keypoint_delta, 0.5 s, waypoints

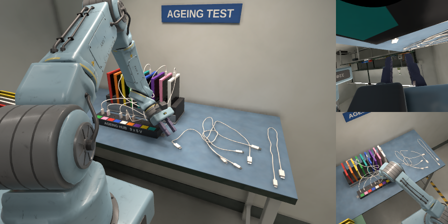R 0 412 636, 58 65 -49, 65 0 76, 27. Camera 1271, 0 45 89, 100 0 0

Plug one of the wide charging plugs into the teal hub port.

R526544479498503503498503503
